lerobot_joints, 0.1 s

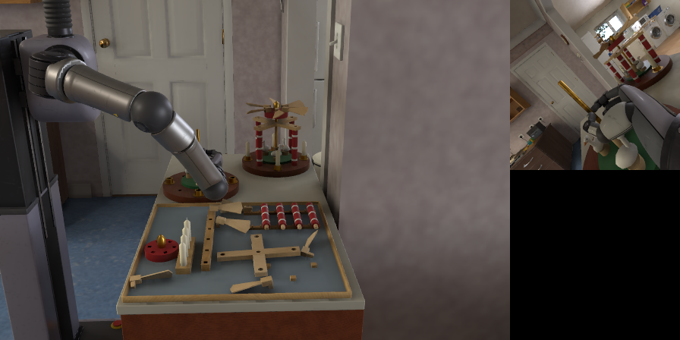R joints 81 30 43 80 42 -67 -62, 389 37 111, -70 71 7, 71 70 2, 0, tips 15 30 90, 16 46 92, 5 38 52, -8 37 47. Torso joints 816. Base. Camera 503 -1403 598, 3 94 -35, 100 -4 -1
{"j1.pos": 80.6, "j2.pos": 29.8, "j3.pos": 42.5, "j4.pos": 80.2, "j5.pos": 41.8, "j6.pos": -67.2, "j7.pos": -61.7, "grip.pos": 0, "thumb_x.pos": 14.9, "thumb_y.pos": 30.4, "thumb_z.pos": 90.4, "index_x.pos": 15.8, "index_y.pos": 45.8, "index_z.pos": 92.1, "middle_x.pos": 5.5, "middle_y.pos": 37.6, "middle_z.pos": 52.5, "ring_x.pos": -8.4, "ring_y.pos": 36.5, "ring_z.pos": 46.8, "t1.pos": 816.0, "forward.pos": 0.0, "left.pos": 0.0, "turn_left.pos": 0.0}

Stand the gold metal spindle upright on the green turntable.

{"j1.pos": 80.6, "j2.pos": 29.8, "j3.pos": 42.5, "j4.pos": 80.2, "j5.pos": 41.7, "j6.pos": -67.2, "j7.pos": -61.7, "grip.pos": 3, "thumb_x.pos": 14.9, "thumb_y.pos": 27.3, "thumb_z.pos": 90.4, "index_x.pos": 15.8, "index_y.pos": 48.8, "index_z.pos": 92.1, "middle_x.pos": 5.5, "middle_y.pos": 37.6, "middle_z.pos": 52.4, "ring_x.pos": -8.4, "ring_y.pos": 36.6, "ring_z.pos": 46.8, "t1.pos": 815.9, "forward.pos": 0.0, "left.pos": 0.0, "turn_left.pos": 0.0}
